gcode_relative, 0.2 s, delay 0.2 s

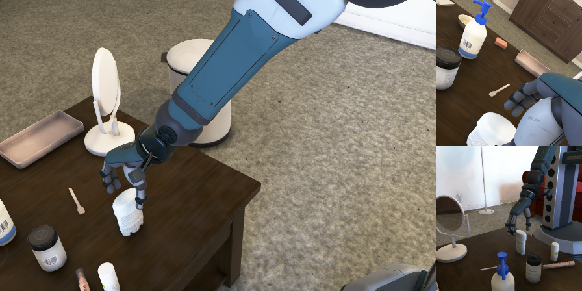R 215 -674 106, 15 0 -99, 0 -100 0, 59, tips 15 10 125, 22 84 125, 4 84 126. Camera 525 -223 683, -61 -45 -66, -60 80 0

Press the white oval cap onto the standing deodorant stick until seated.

G91 G1 X-5.2 Y23.6 Z25.2 A0.0 B0.0 C0.0 S65.9
